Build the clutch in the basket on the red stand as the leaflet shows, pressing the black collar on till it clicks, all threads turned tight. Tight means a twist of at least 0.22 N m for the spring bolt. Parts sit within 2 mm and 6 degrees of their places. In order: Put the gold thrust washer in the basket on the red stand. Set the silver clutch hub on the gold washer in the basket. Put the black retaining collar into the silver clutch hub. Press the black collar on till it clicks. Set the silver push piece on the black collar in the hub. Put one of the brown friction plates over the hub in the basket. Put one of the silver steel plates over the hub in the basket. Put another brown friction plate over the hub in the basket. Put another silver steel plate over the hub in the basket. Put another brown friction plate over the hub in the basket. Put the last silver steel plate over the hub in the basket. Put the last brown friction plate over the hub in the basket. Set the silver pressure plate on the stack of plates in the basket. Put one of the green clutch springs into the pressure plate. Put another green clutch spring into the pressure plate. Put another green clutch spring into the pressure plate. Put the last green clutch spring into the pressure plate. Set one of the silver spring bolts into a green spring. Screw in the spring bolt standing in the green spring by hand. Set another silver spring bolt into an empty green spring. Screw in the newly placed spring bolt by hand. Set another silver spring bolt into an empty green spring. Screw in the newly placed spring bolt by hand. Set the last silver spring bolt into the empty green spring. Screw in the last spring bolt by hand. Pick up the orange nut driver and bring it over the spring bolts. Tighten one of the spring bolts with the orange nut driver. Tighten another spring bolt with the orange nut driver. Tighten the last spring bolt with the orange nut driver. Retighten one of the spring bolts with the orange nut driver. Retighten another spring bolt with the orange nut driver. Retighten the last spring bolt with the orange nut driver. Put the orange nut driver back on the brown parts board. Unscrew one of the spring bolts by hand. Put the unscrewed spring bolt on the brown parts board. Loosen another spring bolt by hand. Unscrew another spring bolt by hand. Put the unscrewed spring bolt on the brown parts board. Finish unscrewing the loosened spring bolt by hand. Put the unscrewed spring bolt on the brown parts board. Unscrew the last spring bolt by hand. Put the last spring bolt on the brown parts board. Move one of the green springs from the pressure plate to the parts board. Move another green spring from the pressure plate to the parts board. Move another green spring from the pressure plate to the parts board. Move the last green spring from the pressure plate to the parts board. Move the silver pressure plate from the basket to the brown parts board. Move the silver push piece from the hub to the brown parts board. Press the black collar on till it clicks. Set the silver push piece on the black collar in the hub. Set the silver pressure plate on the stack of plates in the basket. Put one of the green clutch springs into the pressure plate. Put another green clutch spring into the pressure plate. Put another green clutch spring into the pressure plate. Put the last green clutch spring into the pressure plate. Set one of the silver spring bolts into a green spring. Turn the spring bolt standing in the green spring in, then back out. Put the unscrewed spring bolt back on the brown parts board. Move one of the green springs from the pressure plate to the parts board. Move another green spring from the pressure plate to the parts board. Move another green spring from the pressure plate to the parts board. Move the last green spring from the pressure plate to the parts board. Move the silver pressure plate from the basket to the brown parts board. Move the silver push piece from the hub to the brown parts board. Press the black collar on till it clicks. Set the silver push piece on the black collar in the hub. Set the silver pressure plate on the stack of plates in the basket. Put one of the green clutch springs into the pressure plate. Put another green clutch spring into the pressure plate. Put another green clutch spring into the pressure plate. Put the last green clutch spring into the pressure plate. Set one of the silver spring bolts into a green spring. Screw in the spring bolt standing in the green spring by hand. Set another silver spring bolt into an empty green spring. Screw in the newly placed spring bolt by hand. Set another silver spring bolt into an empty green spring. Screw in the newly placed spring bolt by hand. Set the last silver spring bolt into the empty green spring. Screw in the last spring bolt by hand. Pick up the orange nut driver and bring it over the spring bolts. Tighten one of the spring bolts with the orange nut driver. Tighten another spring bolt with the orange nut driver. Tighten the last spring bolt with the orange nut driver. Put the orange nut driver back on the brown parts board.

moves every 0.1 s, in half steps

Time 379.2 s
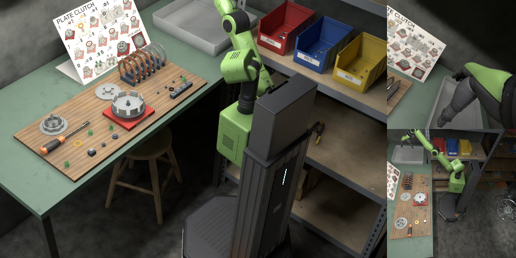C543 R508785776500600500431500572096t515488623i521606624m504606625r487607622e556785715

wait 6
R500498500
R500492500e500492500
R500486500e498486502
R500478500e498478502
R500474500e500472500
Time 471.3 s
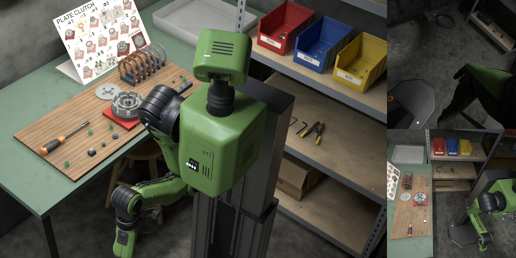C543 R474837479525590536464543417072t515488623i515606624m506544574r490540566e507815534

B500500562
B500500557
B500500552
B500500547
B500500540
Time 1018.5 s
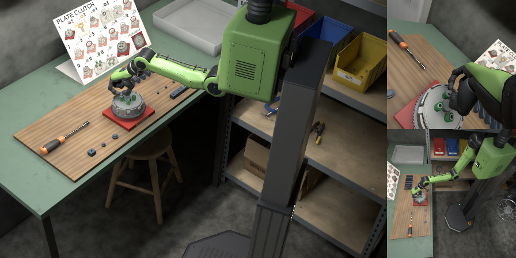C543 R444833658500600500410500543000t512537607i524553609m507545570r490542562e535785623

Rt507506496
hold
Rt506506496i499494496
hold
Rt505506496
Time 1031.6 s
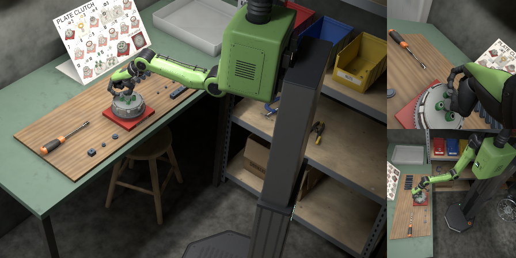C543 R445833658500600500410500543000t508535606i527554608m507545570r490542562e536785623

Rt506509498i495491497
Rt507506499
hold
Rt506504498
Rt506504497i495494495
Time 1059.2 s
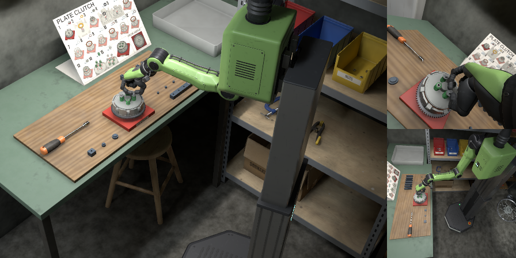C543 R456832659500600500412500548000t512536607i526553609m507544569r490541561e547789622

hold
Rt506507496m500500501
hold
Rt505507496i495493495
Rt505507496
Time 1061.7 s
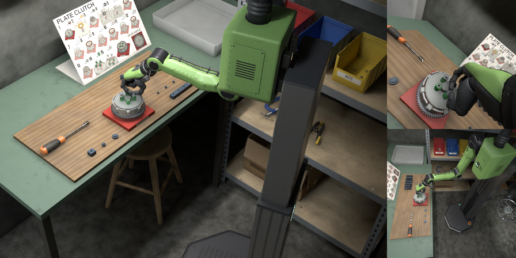C543 R456832659500600500412500548000t517535607i522554610m507544570r490541562e547789622

Rt505508495i498492495
hold
Rt502500499i497500499
Rt502499499i499503499
Rt502498499i499505500
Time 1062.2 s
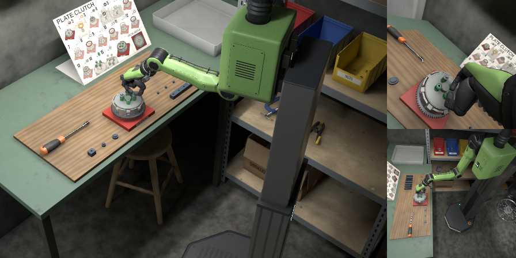C543 R456832659500600500412500548001t521534607i519555608m507544570r490541562e547789622

Rt499498499i500504500
R500500500t496499500i504502500
Rt491501500i507499500
Rt491502500i509498500
Rt494502500i505497500
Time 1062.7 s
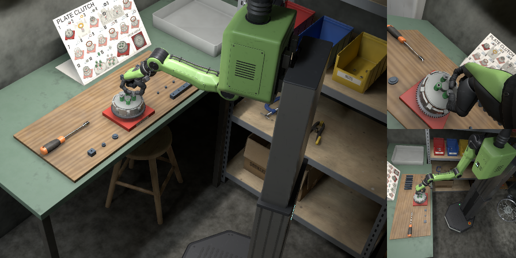C543 R456832659500600500412500548003t513533606i525558609m507544570r490541562e547789622

Rt499504500i500494499
Rt504507498i496491497
Rt505509497i494491496
Rt506507498
hold
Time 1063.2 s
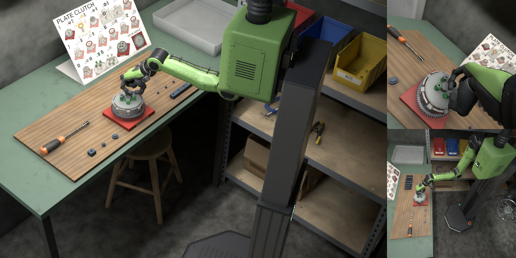C543 R456832659500600500412500548000t513535607i524554609m507544570r490541562e547789622

Rt506507497i498493496
Rt506507496i498493495
hold
Rt505507496i497492495
Rt504508496
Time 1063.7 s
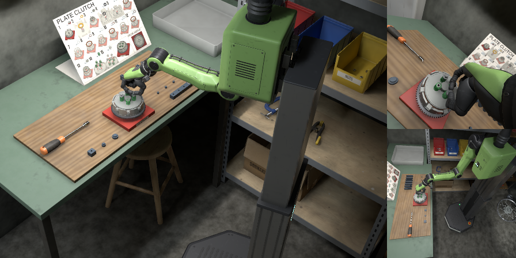C543 R456832659500600500412500548000t518535607i522554609m507544570r490541562e547789622

Rt504508496i498492495
hold
Rt502499499i498501499
Rt502498499i499504499
Rt501498499i500505499
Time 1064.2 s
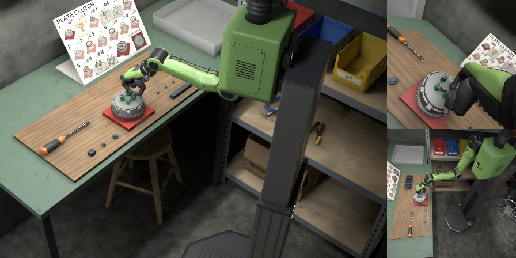C543 R456832659500600500412500548001t521534606i519555608m507544570r490541562e547789622

Rt497498500i502503500
R500498500t493500500i506501500
Rt490501500i508498500
Rt492502500i506497500
Rt497503500i502495500
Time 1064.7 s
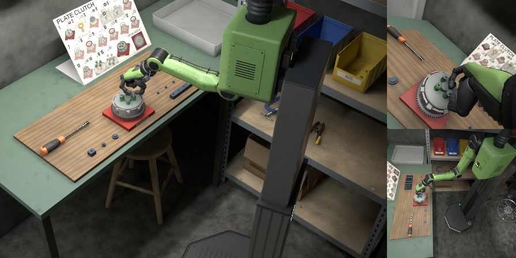C543 R456832659500600500412500548002t512533606i526557608m507544570r490541562e547789622

Rt503506499i498492498
Rt505509498i495491497
Rt506507498
Ri496494496
Rt506507496
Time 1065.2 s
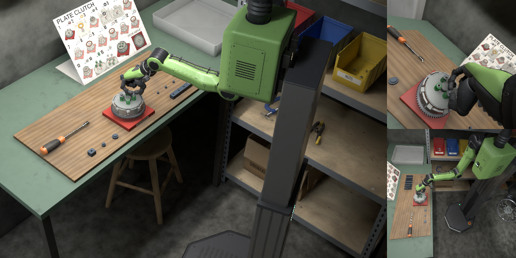C543 R456832659500600500412500548000t514536607i525553609m507544570r490541562e547789622

hold
Rt506507496i496493495
hold
Rt505507496
Rt504507496
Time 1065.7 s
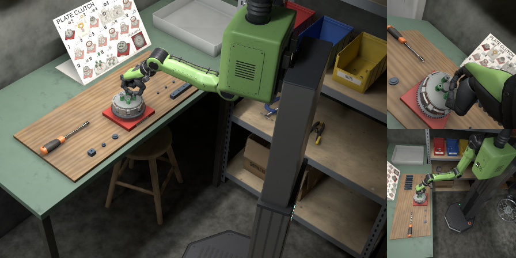C543 R456832658500600500412500548000t519535607i521553609m507544570r490541562e547789622

Ri499493496
Rt501499500i498501500
Rt501498499i498504499
Rt500497499i499506499
Rt498497500i501504500
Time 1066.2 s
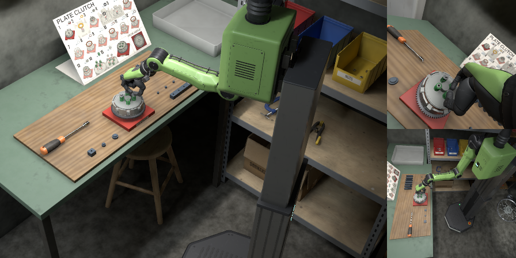C543 R456832659500600500412500548002t522533606i519557608m507544570r490541562e547789622

Rt494499500i504502500
Rt491500500i508499500
Rt491502500i508497500
Rt495503500i504496500
Rt500505499i498493498
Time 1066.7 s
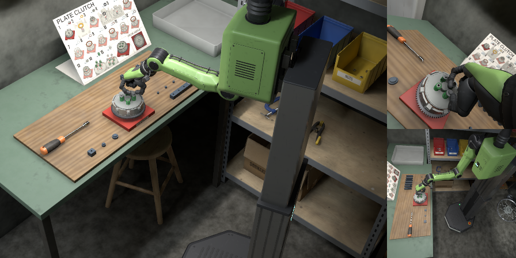C543 R456832659500600500412500548001t511534606i528556608m507544570r490541562e547789622

Rt504508498i495491497
Rt505508498i495491497
Rt506506498i496494497
Ri496494496
Rt507506496
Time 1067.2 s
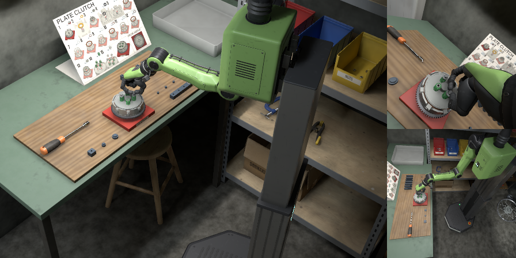C543 R456832659500600500412500548000t513535607i525552609m507544570r490541562e547789622

Rt506507496i496494496
Rt506508496
Rt506508496
Rt505508495
hold
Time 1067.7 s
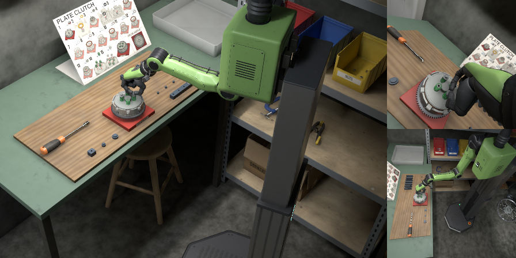C543 R456832659500600500412500548000t518534607i521554609m507544570r490541562e547789622

Rt504509495
Rt502500499i498503499
Rt503498499i498505499
Rt501498499
Rt497498500i503503500
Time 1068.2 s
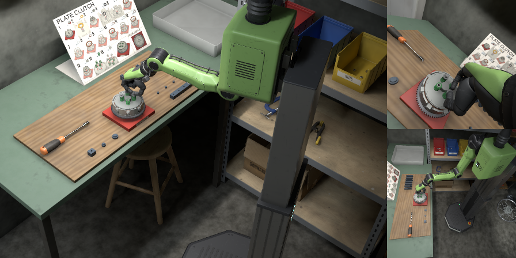C543 R456832659500600500412500548003t521533606i519558608m507544570r490541562e547789622

Rt492500500i506500500
R500498500t490501500i508498500
Rt493502500i506497500
Rt498504499i501495499
Rt503507499i496492498
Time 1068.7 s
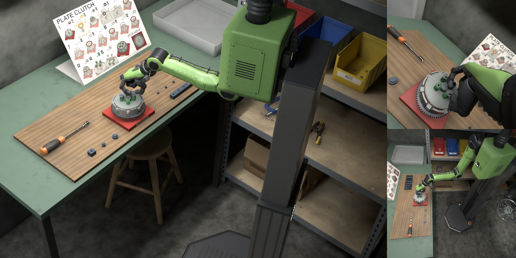C543 R456832659500600500412500548000t511534606i527555608m507544570r490541562e547789622

Rt505509498i494490497
Rt506506498i496493497
hold
Rt506507496
Ri496493495
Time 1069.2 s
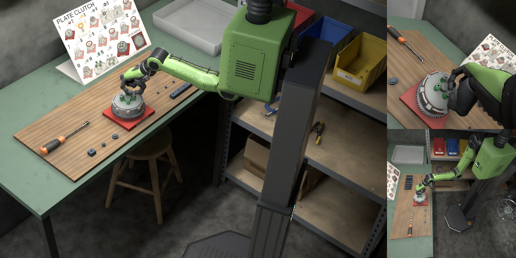C543 R456832659500600500412500548000t515535607i525553609m507544570r490541562e547789622

Rt505507496
Rt505508496
hold
Rt504508496i499493496
hold
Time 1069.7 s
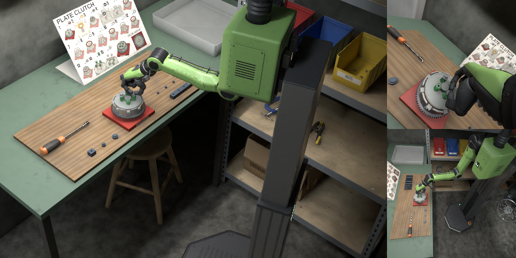C543 R456832659500600500412500548000t518534607i521554609m507544570r490541562e547789622

Rt502500499i498501499
Rt502499498i498504499
Rt502498499i499505500
Rt498498500i501504500
Rt494499500i505501500
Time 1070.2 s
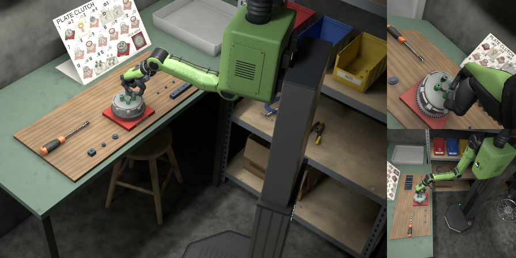C543 R456832659500600500412500548004t521533606i519559609m507544570r490541562e547789622

Rt491501500i508498500
Rt492501500i508497500
Rt496503500i503496499
Rt501505499i498493498
Rt505508498i495491497
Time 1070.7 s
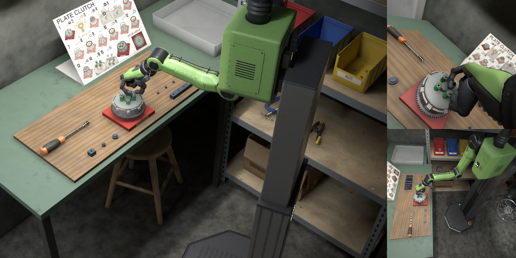C543 R456832659500600500412500548000t511535606i526554608m507544570r490541562e547789622

Rt506507498i495492497
hold
Rt505507497
hold
Rt505507496
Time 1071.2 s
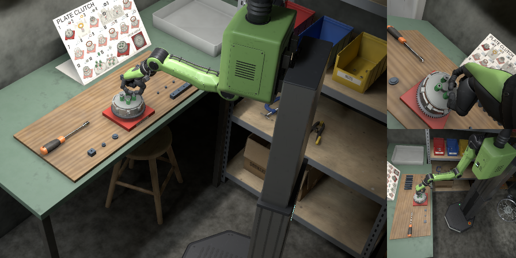C543 R456832658500600500412500548000t515535607i524553609m507544570r490541562e547789622

Rt505507496
Rt505507495i496494495
Rt505508495
Ri498494496
Rt500497500i500501500
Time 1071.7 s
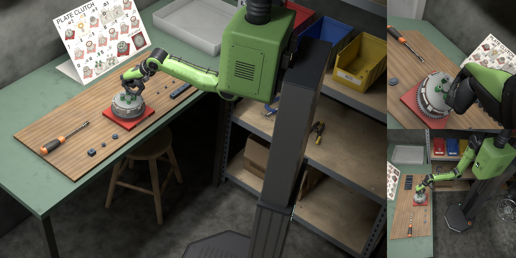C543 R456832659500600500412500548000t522540604i519551606m507544570r490541562e547789622

Rt500493502i499506502
Rt500493502i499508502
Rt499496501
Rt495498500i503504501
Rt492500500i507500500
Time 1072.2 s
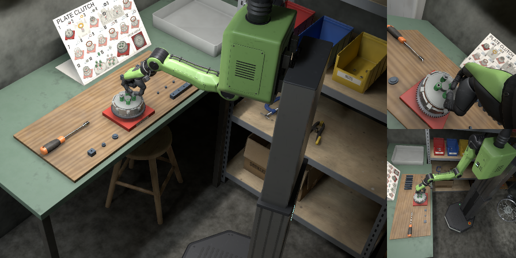C543 R457832659500600500412500548004t520532606i519558608m507544570r490541562e547789622

Rt491501500i509498500
Rt494502500i505497500
Rt499504500i500494499
Rt504508498i496491497
Rt505509498i494491497
